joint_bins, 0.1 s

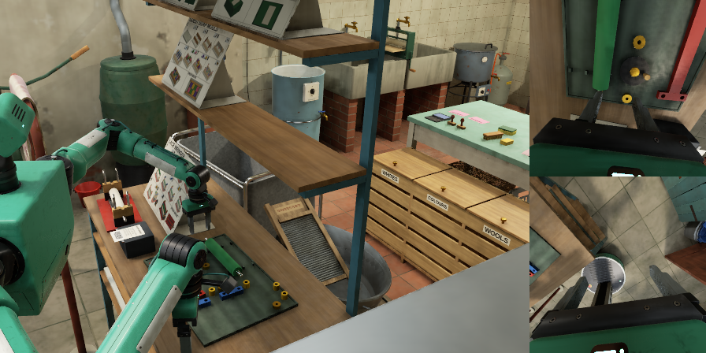R joints 71 53 -52 116 -90 115 -120, 505 -278 1185, 0 0 -100, 0 -100 0, 110. L joints 79 82 -96 109 83 -74 -33, 468 491 975, -1 -1 -100, -88 -48 1, 54. Torso joints 748. Base. Camera 621 -1097 1957, 5 90 -44, 100 -5 0

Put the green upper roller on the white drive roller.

128 128 128 128 128 128 128 255 126 117 129 120 127 129 132 125 128 128 128 128
